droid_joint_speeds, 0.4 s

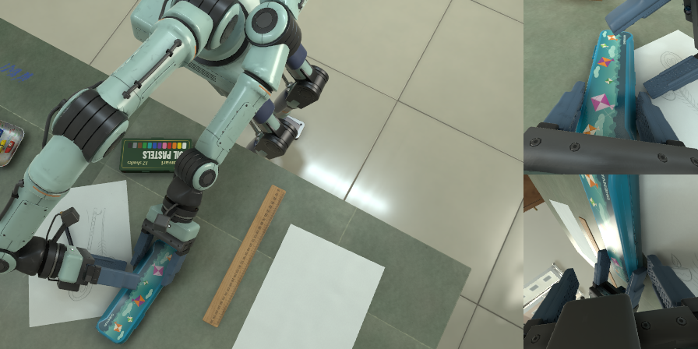R joints 92 47 -11 67 63 98 -40, 29 -646 817, 79 32 -52, -57 9 -82, 94. L joints -60 108 51 36 80 -16 22, 62 -610 784, 1 -87 -50, -99 5 -11, 66. Torso joints 283. Camera 330 -640 1864, -16 27 -95, 87 49 0

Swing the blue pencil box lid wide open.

[-0.02, 0.01, 0.01, -0.02, 0.01, -0.02, 0.03, 0.00, 0.03, 0.18, 0.44, -0.22, 0.59, -0.13, -1.17, 0.40, 0.000]
